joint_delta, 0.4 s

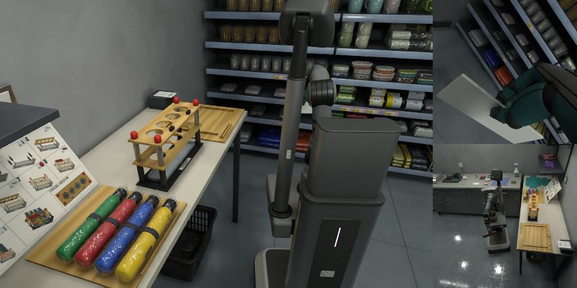R joints 55 -14 46 109 20 45 -17, 471 0 972, 1 0 -100, 100 1 1, 1, tips 13 30 104, 18 42 105, 4 46 105. Torso joints 393. Base. Camera -883 332 1524, 86 6 -51, 6 -100 -2

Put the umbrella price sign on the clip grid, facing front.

R500499497496500505499499t503508497i499493497m500499500 T542 B500500500
